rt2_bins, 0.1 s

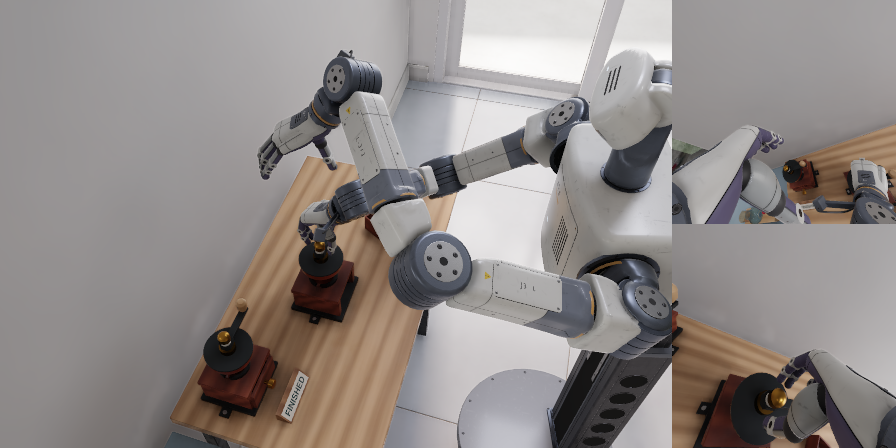R 609 -137 205, 0 0 -100, 84 -55 0, 48, tips 18 10 125, 24 73 126, 6 73 125, -10 41 65, -22 39 59. L 609 -46 545, 0 0 -100, -100 0 0, 96, tips 15 12 123, 21 -106 124, 4 -106 125, -13 -107 122, -28 -104 102. Base. Camera 444 771 1333, 9 -65 -76, -100 -7 -6

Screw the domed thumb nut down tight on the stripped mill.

0 128 128 128 128 128 134 154 128 129 128 128 128 128 128 128 128 128 128 128 128 128 128 128 128 128 128 128 128 0 128 128 128 128 128 128 128 128 128 128 128 128 128 128 128 128 128 128
